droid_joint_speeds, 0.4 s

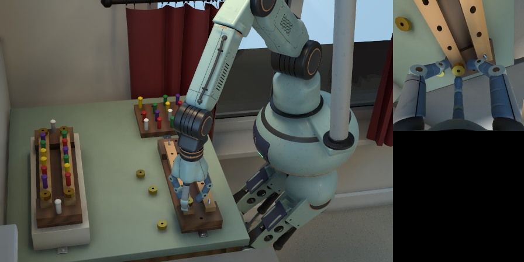R joints -41 30 102 -9 41 -79, 359 331 72, 0 0 -100, -59 81 0, 38, tips 0 -27 147, 23 13 146, -23 13 146. Torso joints 242. Base. Camera 659 1476 1155, -21 -78 -59, -97 22 5

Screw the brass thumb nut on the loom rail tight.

[0.00, 0.01, 0.00, 0.01, 0.00, -1.95, 0.75, 0.000, 0.006, 0.001, -0.005, -0.003, 0.000, 0.008, -0.004, 0.001, 0.000, 0.000, 0.000, 0.000]
